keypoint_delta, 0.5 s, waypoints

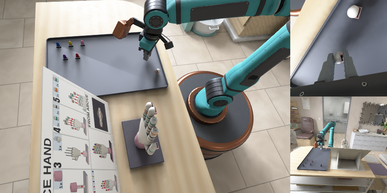R 93 664 559, 0 100 0, -47 0 -88, 19. Camera 692, 11 88 47, 99 -12 0

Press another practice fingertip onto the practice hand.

R506387425483501493519501502
